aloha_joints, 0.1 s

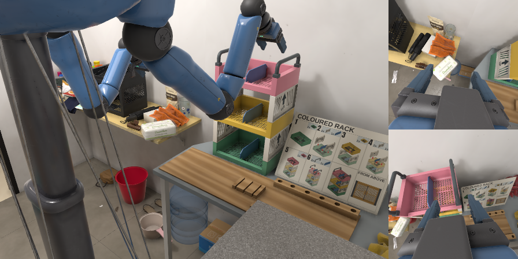R joints 3 41 117 3 -109 -1, 667 -238 1379, 75 0 -66, 0 -100 0, 70. L joints 19 15 117 7 -93 -8, 591 361 1172, 64 9 -77, 14 -99 0, 94. Torso joints 832. Base. Camera -412 -775 1624, 68 58 -45, 65 -76 0
[0.330, 0.266, 2.046, 0.125, -1.622, -0.139, 1.00, 0.054, 0.716, 2.039, 0.046, -1.903, -0.022, 0.75, 0.832, 0.000, 0.000, 0.000]

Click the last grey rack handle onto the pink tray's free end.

[0.329, 0.268, 2.042, 0.124, -1.619, -0.138, 1.00, 0.055, 0.642, 2.145, 0.047, -1.886, -0.022, 0.75, 0.832, 0.000, 0.000, 0.000]
